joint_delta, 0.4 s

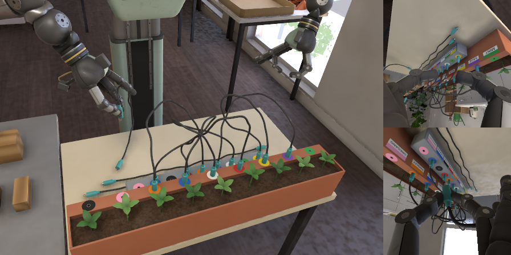R joints 55 64 -44 122 -73 -5 -17, 524 -197 240, 36 47 -81, -89 43 -15, 7, tips 0 -13 145, 23 84 143, 0 12 146, -23 82 144. L joints 114 82 -111 114 -64 17 -23, 494 337 238, 25 -43 -87, 87 50 -1, 24, tips 0 22 129, 23 -102 129, 0 -20 131, -23 -103 129. Torso joints 747. Base. Camera 1162 -278 711, -70 32 -64, 36 93 7

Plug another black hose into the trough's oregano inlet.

R694488311308477587506493t500529483i500500500m500459471r500501500 L509528511533501424638499t500500500i500501501m500499499r500500501 B500500500
